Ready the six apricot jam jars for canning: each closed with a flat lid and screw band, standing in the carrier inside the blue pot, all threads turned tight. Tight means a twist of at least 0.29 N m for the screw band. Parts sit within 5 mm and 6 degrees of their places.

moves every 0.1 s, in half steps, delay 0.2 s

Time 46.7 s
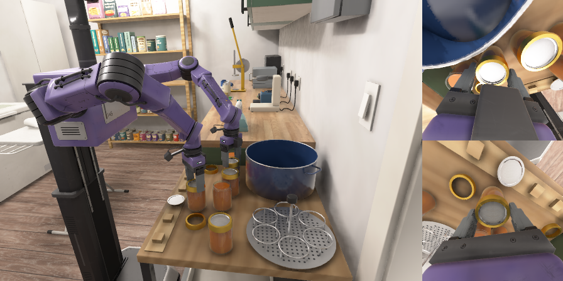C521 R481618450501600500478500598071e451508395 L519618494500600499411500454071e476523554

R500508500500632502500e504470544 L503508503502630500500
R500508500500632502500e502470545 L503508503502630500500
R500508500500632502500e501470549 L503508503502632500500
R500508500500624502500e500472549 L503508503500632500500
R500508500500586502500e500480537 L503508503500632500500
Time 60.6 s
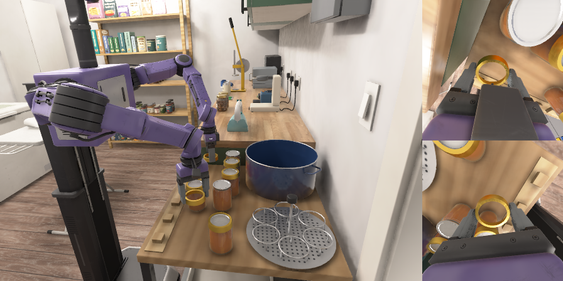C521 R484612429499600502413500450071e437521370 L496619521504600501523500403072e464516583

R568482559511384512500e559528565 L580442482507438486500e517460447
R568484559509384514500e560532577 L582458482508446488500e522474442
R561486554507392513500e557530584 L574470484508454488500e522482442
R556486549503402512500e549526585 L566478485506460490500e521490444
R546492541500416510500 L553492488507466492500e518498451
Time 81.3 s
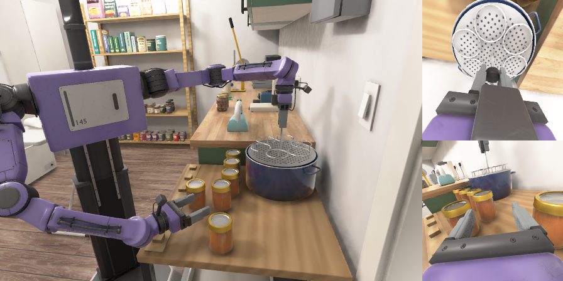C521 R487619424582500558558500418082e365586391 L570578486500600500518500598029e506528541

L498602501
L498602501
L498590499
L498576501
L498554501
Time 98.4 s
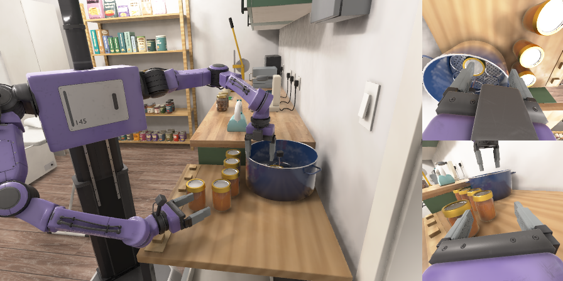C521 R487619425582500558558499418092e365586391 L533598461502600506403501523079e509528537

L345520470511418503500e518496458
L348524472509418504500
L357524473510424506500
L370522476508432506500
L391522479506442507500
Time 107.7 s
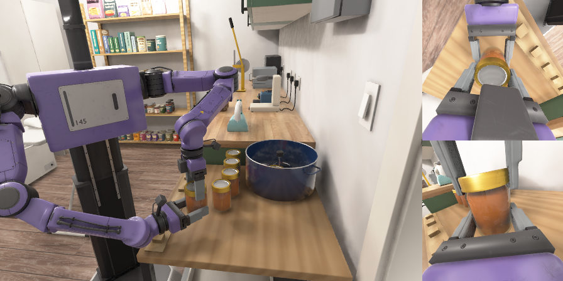C521 R487619424582500557557500418072e365586391 L483607422500600501488499599071e515529496

L499500498499622498500
L499500498498620501500
L500500500500622500500e499518502
R499498502500498500500 L498500501498624501500
L496500501498628501500
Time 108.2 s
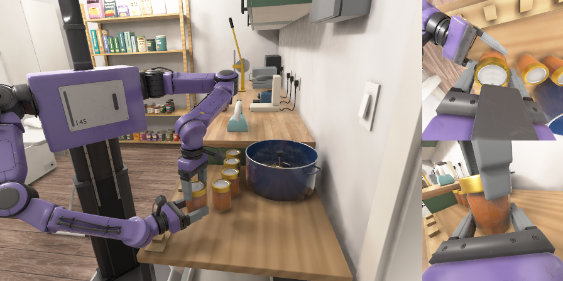C521 R487619424583500556556500417071e364587391 L484607422500600500567500574072e515532497

L498502501498604501500
L498502499500564500500
L498500499e501508504
hold
hold
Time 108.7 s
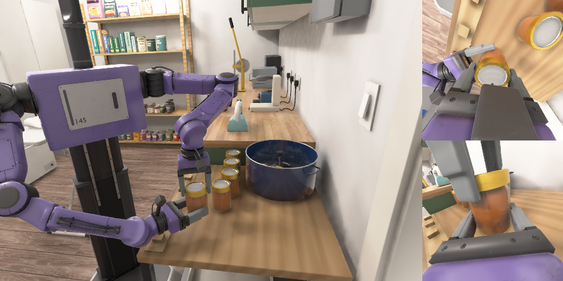C521 R487619424583500556556500417071e364586392 L484607422500600500600500509072e515534497

hold
R501496502500496500521 L498500501500504500490
L498498501
hold
L500488500
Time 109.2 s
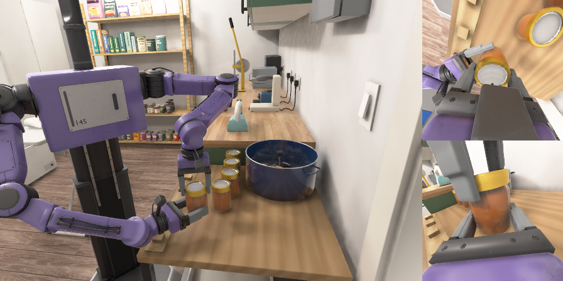C521 R487618424582499557557500418092e365586391 L483607422500600500600500507071e515535498

L500460500
L502426501500496500500
L519394508500478500500
R498500501 L538382519500456500500e502454539
L566404532499424498500
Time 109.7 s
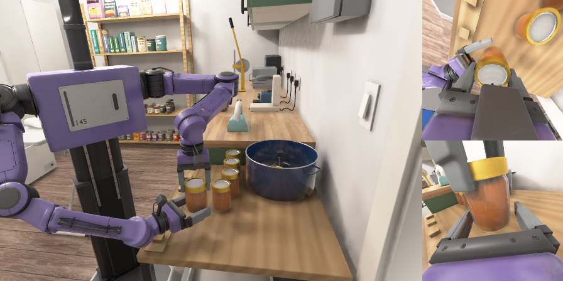C521 R487619424581500558558500419092e365586391 L484597422500600500599500511071e516530500

L590440543499400498500
L606466549500384500500
L608474550500380500500
L609474552500378500500e490496565
L607474553502378499500e490502556
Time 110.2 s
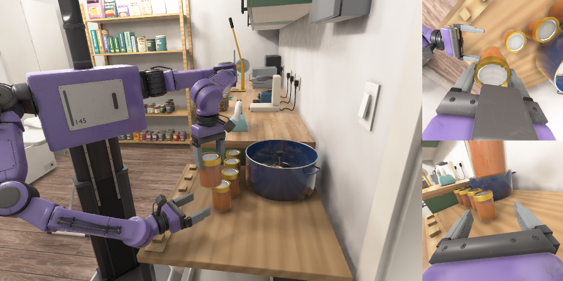C521 R487619425581500558558500419092e365586391 L501583430500600500572500569071e515523515

L607472553502378499500
L609472552500380500500
L609476552500380500500
L609478552500378500500
L607480553501378498500
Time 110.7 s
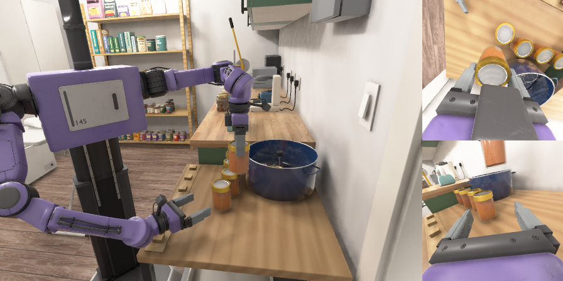C521 R487619424582500558558500418092e365586391 L526578442500600500485500599071e513523526

L607484553501380498500
L607490553502380499500
L609494552500380500500e501504498
L609496552499380498500e503500489
L604500551499384498500e506496482
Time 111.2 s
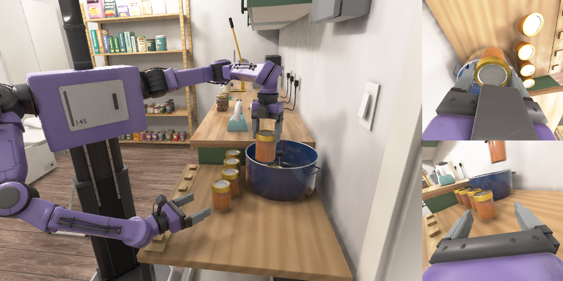C521 R487619424582500558558500418092e365586391 L554575455499600500406499535071e512523528

L597502547499390498500e508496475
L588506543500400500500e507496471
L574512537502416499500
L561516529501430498500
L540524518501454498500
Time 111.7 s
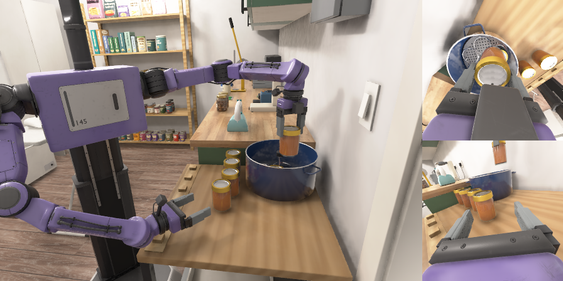C521 R487619424582500558558500418092e365586391 L574576465499600500409499459071e513522522

L521526511499472498500
L507518504
hold
hold
L498496501
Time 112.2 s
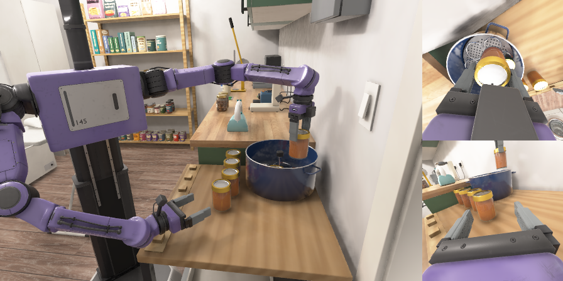C521 R487619424582500558558500418092e365586391 L581582469500600500424500435071e514523519

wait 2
L498528501
L499560502
L499590502
L501600502
L500596500
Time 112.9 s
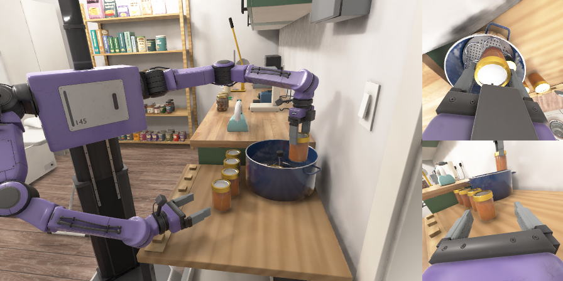C521 R487619424582500558558500418092e365586391 L581589469500600500424500435071e514525518

L498582501
L496564501
L496550501e501524487
L498546501
L498546501
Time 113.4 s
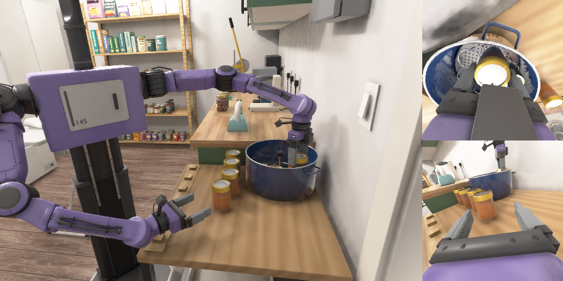C521 R487619424582500558558500418092e365586391 L581609469500600500424500435071e515530514

L498540501
L498528501
L500512500
L498502501
hold
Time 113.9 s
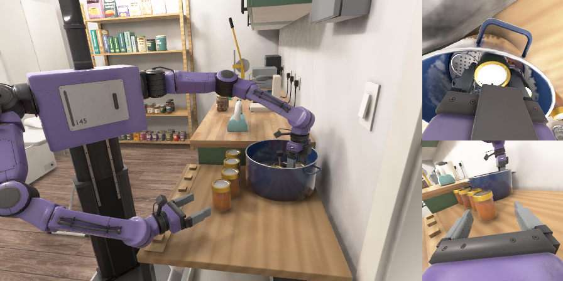C521 R487619424582500558558500418092e365586391 L581619469500600500424500435071e515534511

hold
hold
L500500500500500500510
L500498500500500500508
hold
L500492500
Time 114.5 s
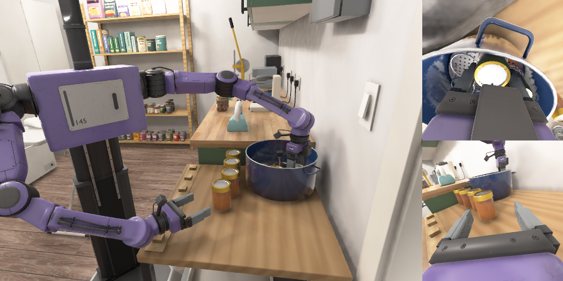C521 R487619424582500558558500418092e365586391 L581619469500600500424500435071e515534511

L500464500
L496430499
L478400495
L456392489500498500500
L416420479500494500500e486480574
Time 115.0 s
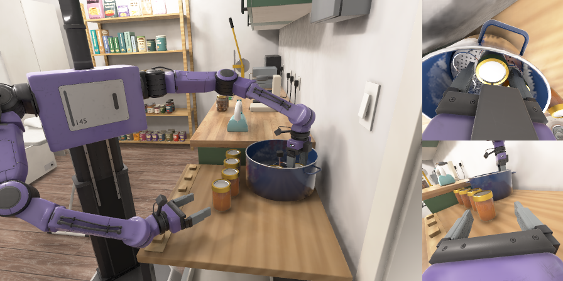C521 R487619424581500558558500419092e365586391 L581611469500600500424500435079e515530516

L380460467500492500500
L356490463501490502500
L349498459501490502500
L347502460501492502500
L347504460501492502500
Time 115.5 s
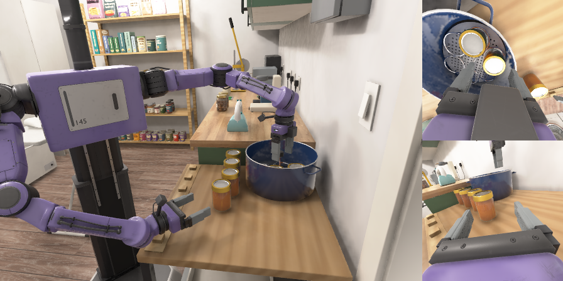C521 R487619425581500558558500419092e365586391 L555598462501600500428501430079e511527532

L347510460501492504500
L352518462501490504500
L364526463501492504500
L378530468501492502500
L398534475501494502500
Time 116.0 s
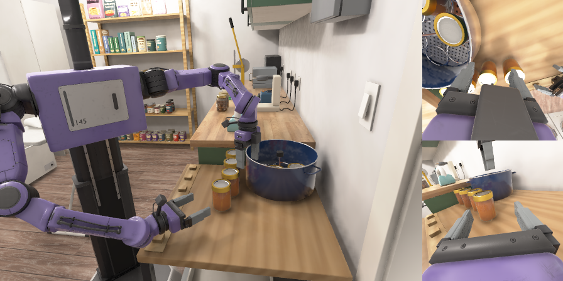C521 R487619424581500558558500419092e365586391 L524600453501600500433501426079e510527534

L418536480499494502500e511506472
L449538488
L474536494
L491524498
hold
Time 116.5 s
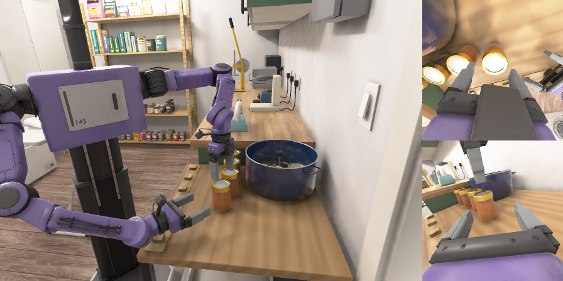C521 R487619424582500558558500418092e365586391 L505608448500600500436500423079e512528528

hold
hold
hold
L499528498500500500507
L499556498
L499566498
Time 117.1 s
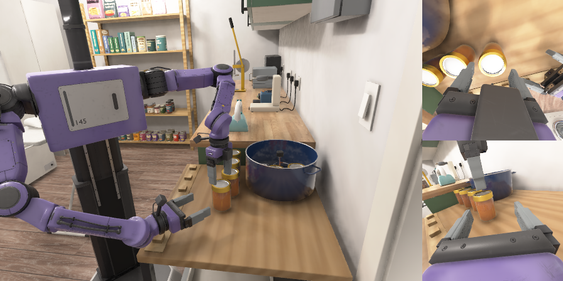C521 R487619424582500558558500418092e365586391 L505611448500600500436500423086e512528527

L502554499
L500530500
hold
hold
hold
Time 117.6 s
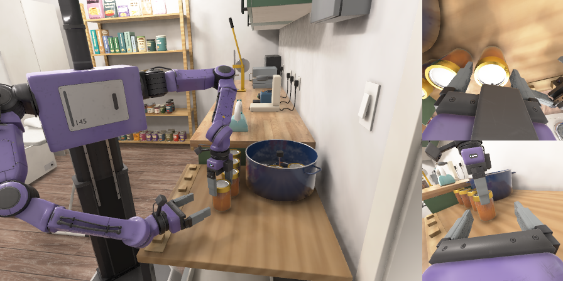C521 R487619424582500558558500418092e365586391 L505622448500600500436500423086e514530523

L500500500
L500500500500500500476
L500500500500498500500
L500500500500496500500
L500500500500494500500
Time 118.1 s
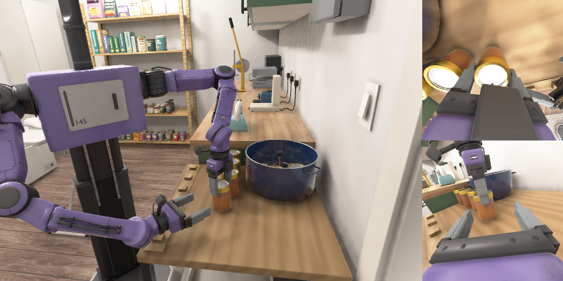C521 R487619424582500558558500418092e365586391 L505622448500600500436500423071e514530523

L500494500
L499466498
L494432493
L481396474500484500500
L464376456500464500500e504468482
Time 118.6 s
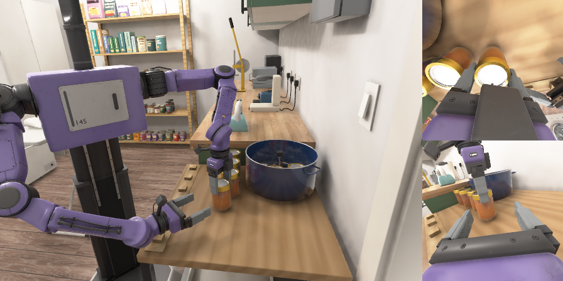C521 R487619424581500558558500419092e365586391 L504615447500600500439500421071e513529525

L448372437500444500500e508460450
L438380423499434498500
L429408411499428498500
L423440404500430500500
L433498418500444500500
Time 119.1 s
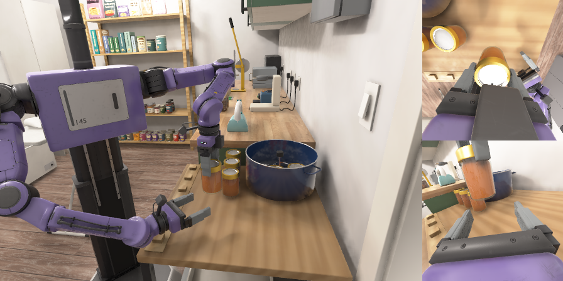C521 R487619424581500558558500419092e365586391 L493591434500600500475501403071e515518513

L452546442498462501500e495502417
L476576471e499526449
L492576492498492501500e504538474
L500562500e502526483
L499544502e502522491
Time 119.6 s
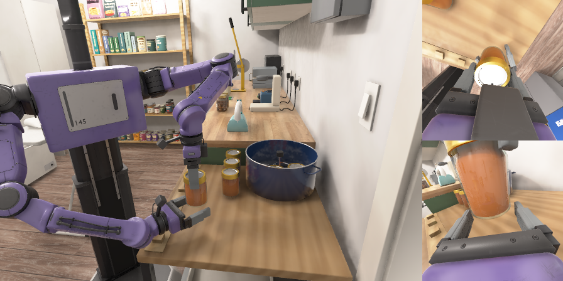C521 R487619424582500558558500418092e365586391 L484600422500600501504501400071e514517495

L498524501e501512496
Le499504498
hold
hold
hold
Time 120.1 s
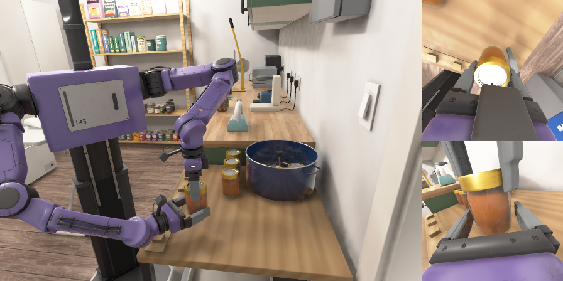C521 R487619424582500558558500418092e365586391 L484606422500600500504500400071e514520493

hold
R498500501500500500469 L498498499500504500506
L498500499500514500500
L498500499500546500500
L500500500500580500500e503516505
L500498500500604500500
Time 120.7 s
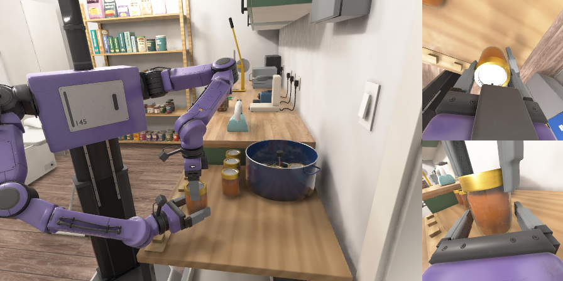C521 R487619424582500558558500418092e365586391 L483607422500600500498500400071e514521493

L502496499500614500500
L502498499500618500500e502516506
L500498500498620501500
L500498500498620501500e502522508
L502496499498620499500
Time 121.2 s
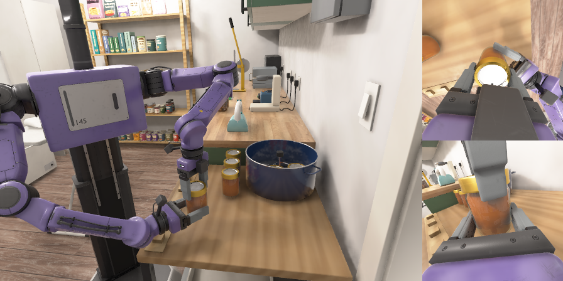C521 R487619424582500558558500418072e365587391 L483607422500600501424500435071e515525495

L502498499499620498500e504518507
Re499502504 L502498499499620498500
L501498498499620498500
L501498498498620501500
R498498501 L501496498498622499500
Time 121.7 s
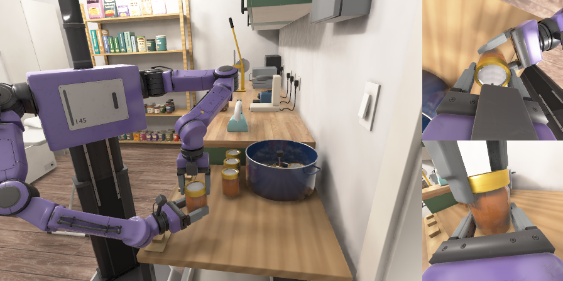C521 R487619424582500558558500418072e365586391 L483607422500600501403499525071e515529496

L499496498498620499500e502510506
L499498498498620499500
L499498498498620499500e500518506
L499496498498620501500
L500498500498620501500
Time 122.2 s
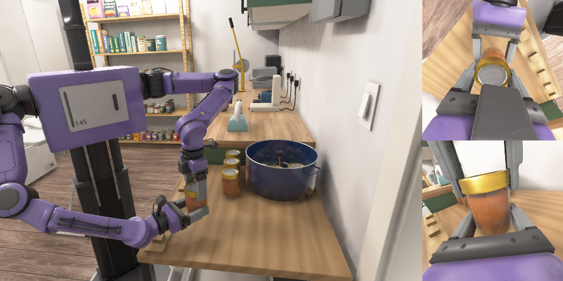C521 R487619424582500557557500418072e364587391 L483607422500600501474499597071e515532496

L500498500498620501500e499518504
L498498501498618499500
L498498499498584501500
L499498498500544500500
hold
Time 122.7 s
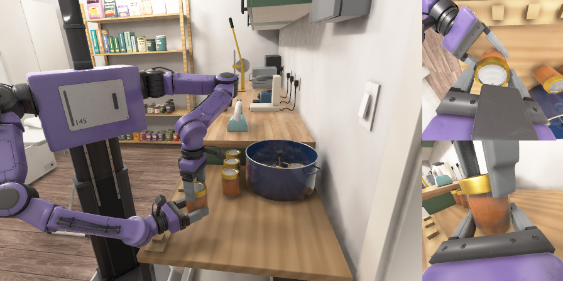C521 R487619424583500555555500417072e364587392 L484607422500600500556500583073e515535497

hold
hold
R499496504500494500520 L498498501500504500490
L498496501
hold
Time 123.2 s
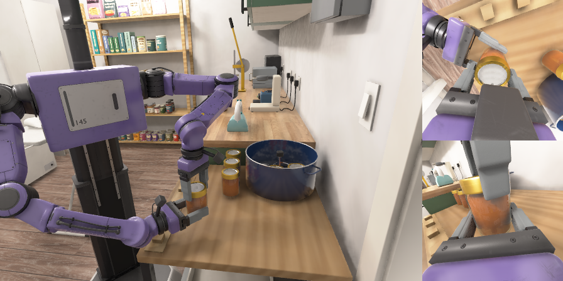C521 R487619424583500556556500417081e364587392 L484607421500600500561500580072e515535497

R498500501498498501500 L498488501
L498462501
L501430502498496501500
L515396509498484501500e501458527
L535382522500464500500e503456545
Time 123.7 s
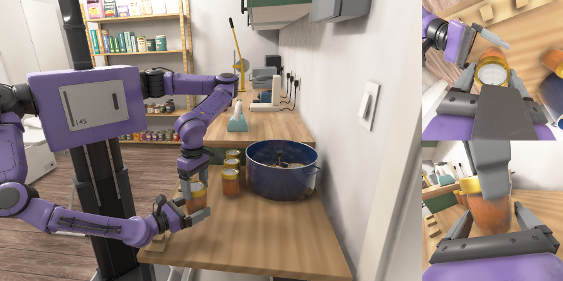C521 R487619424582500558558500418092e365586391 L484602421500600500561500579072e515532498

R500500500 L564404539500432500500
L589438555500404500500
L604464566500388500500
L609470569502384499500
L609472569502382499500e486502580
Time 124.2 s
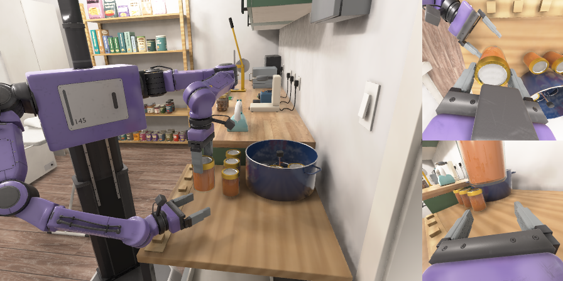C521 R487619424582500558558500418092e365586392 L498583431500600499511501599072e515524513

L608472567502382499500
L608472567500382500500
L608470567500382500500
L609474569500382500500
L609478569502382499500
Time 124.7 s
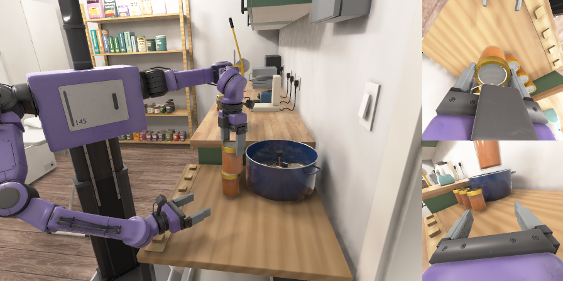C521 R487619424582500558558500418092e365586391 L521578444500600500434500575072e512525529

L609486571502382499500
L609490571500382500500
L611494570499382498500
L611496570499382498500
L609498569502382499500
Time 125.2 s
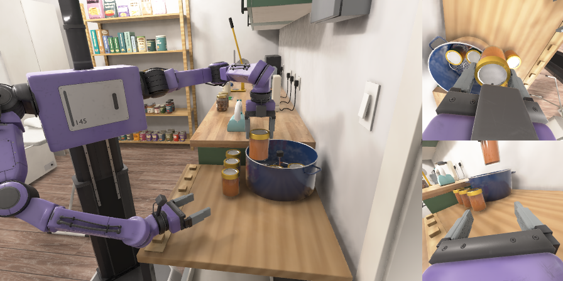C521 R487619424582500558558500418092e365586391 L546575460499600500400499492072e509526536

L609496569502384499500
L609496569502384499500
L607496567499386498500e513498472
L599500563499394498500
L587506556501404498500
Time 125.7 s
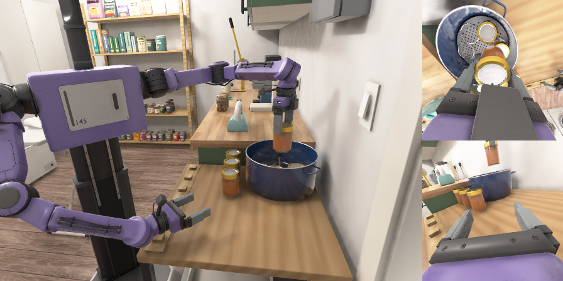C521 R487619424582500558558500418092e365586391 L571575476499600500447500415072e511524532

L574512547501418498500
L557518537501432498500
L537526523499456498500
L520528513501476498500
L508520506
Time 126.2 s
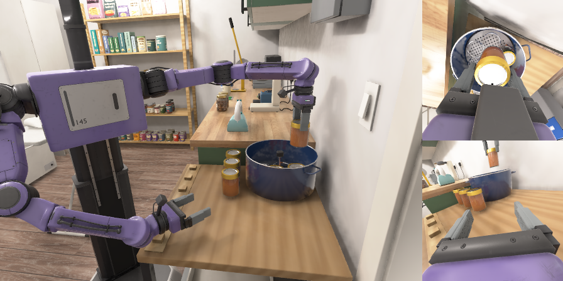C521 R487619424582500558558500418092e365586391 L589578487499600500512500401072e514524522

hold
L498498501500498500500
hold
hold
hold
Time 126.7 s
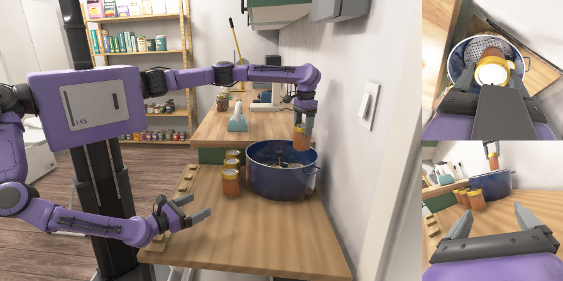C521 R487619424582500558558500418092e365586391 L591582488500600500519500402072e514524521

L496526499
L491560498
L492590500
L496598501
L498592501
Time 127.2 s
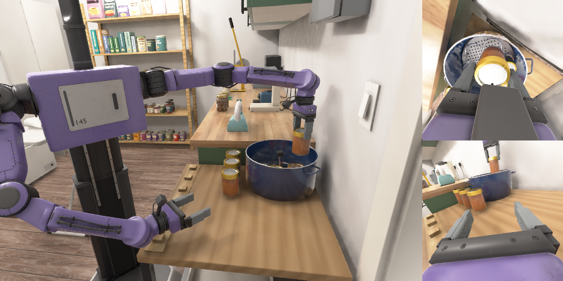C521 R487619424582500558558500418092e365586391 L590594488500600500519500402072e514527522

L498580501
L498562499
L498550501
L498544501
L498544501
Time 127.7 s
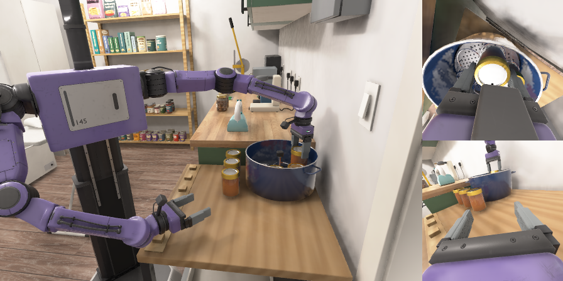C521 R487619424582500558558500418092e365586391 L590611488500600500519500402072e515532517

L498538501
L498528501
L498512501
hold
hold
